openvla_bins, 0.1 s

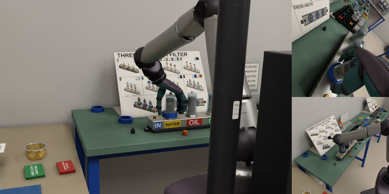R 90 52 1237, -2 97 23, 92 -7 38, 64, tips 15 7 124, 21 87 125, 4 86 125, -12 86 121, -28 88 109. Base. Camera 409, 2 -97 -23

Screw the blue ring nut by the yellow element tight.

127 128 128 129 89 119 169 128 128 128 128 128 128 128 128 128 128 128 128 128 128 128 128 128 128
